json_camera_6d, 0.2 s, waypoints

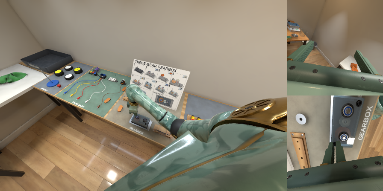R -56 120 667, -1 67 74, -11 74 -67, 6. L -637 208 -145, -97 21 -9, -23 -89 40, 110. Base. Head -31 48. Camera 640, 0 -66 -75
{"right": {"position": [-0.056, 0.120, 0.667], "rotation": [0.993, 0.091, -0.069, -0.114, 0.737, -0.666], "gripper": 0.006}, "left": {"position": [-0.637, 0.208, -0.145], "rotation": [-0.001, -0.410, -0.912, -0.233, -0.887, 0.399], "gripper": 0.110}, "base": [0.000, 0.000, 0.000], "head": [-0.546, 0.846]}

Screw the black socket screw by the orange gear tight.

{"right": {"position": [-0.055, 0.120, 0.667], "rotation": [0.819, 0.430, -0.381, -0.574, 0.608, -0.548], "gripper": 0.000}, "left": {"position": [-0.636, 0.208, -0.144], "rotation": [0.001, -0.411, -0.912, -0.232, -0.887, 0.400], "gripper": 0.110}, "base": [0.000, 0.000, 0.000], "head": [-0.544, 0.846]}
